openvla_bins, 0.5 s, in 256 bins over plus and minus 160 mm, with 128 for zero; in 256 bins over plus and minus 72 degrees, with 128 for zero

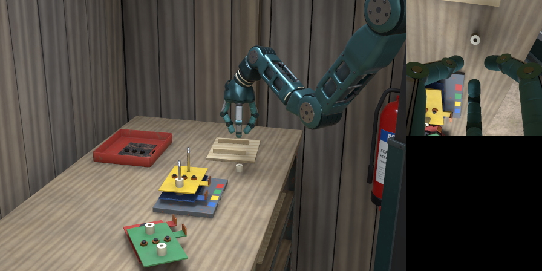R 109 -16 1708, 0 94 34, 82 19 -55, 32, tips 0 -25 153, 21 12 153, -21 12 153. Base. Camera 1555, 0 -94 -34

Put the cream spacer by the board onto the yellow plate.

131 179 150 128 129 128 56 128 128 128 128 128 128 128 128 128 128 128 128
